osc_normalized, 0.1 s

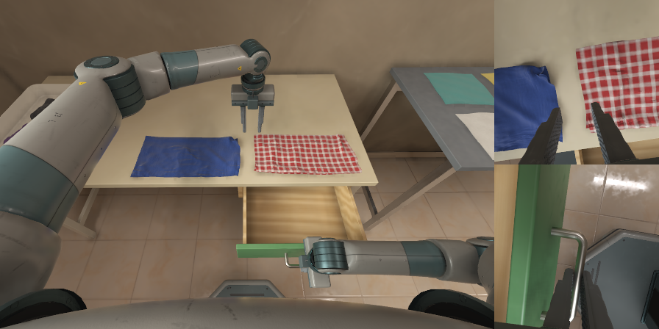R 264 -197 699, 8 0 -100, -100 -2 -8, 12. L 679 -18 941, 0 0 -100, 0 -100 0, 43. Base. Head 0 55. Camera 130 -1 1501, 57 0 -82, 0 -100 0

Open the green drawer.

[-0.016, 0.000, 0.000, 0.000, 0.000, 0.000, 1.00, 0.000, 0.000, 0.000, 0.000, 0.000, 0.000, 0.34, 0.000, 0.000, 0.000, 0.000, 0.000]
